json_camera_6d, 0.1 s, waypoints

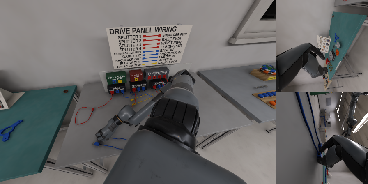R -227 267 560, -77 44 46, -23 48 -85, 4, tips 15 32 124, 25 60 126, 6 44 75, -13 40 67. L -597 366 69, -77 49 41, 21 80 -56, 15, tips 17 -24 123, 25 -69 125, 6 -44 75, -13 -40 66. Base. Head -62 44. Camera 597, 0 -72 -69
{"right": {"position": [-0.227, 0.267, 0.560], "rotation": [0.593, 0.761, 0.264, -0.233, 0.476, -0.848], "gripper": 0.004, "thumb": [0.015, 0.032, 0.124], "index": [0.025, 0.060, 0.126], "middle": [0.006, 0.044, 0.075], "ring": [-0.013, 0.040, 0.067]}, "left": {"position": [-0.597, 0.366, 0.069], "rotation": [0.602, 0.347, 0.720, 0.210, 0.800, -0.561], "gripper": 0.015, "thumb": [0.017, -0.024, 0.123], "index": [0.025, -0.069, 0.125], "middle": [0.006, -0.044, 0.075], "ring": [-0.013, -0.040, 0.066]}, "base": [0.000, 0.000, 0.000], "head": [-1.076, 0.769]}

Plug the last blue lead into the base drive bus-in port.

{"right": {"position": [-0.227, 0.267, 0.562], "rotation": [0.593, 0.761, 0.263, -0.235, 0.476, -0.847], "gripper": 0.000, "thumb": [0.017, 0.042, 0.121], "index": [0.024, 0.051, 0.122], "middle": [0.006, 0.044, 0.072], "ring": [-0.013, 0.040, 0.064]}, "left": {"position": [-0.597, 0.367, 0.070], "rotation": [0.603, 0.349, 0.717, 0.209, 0.799, -0.564], "gripper": 0.015, "thumb": [0.016, -0.025, 0.123], "index": [0.026, -0.070, 0.125], "middle": [0.006, -0.043, 0.074], "ring": [-0.013, -0.041, 0.067]}, "base": [0.000, 0.000, 0.000], "head": [-1.070, 0.769]}
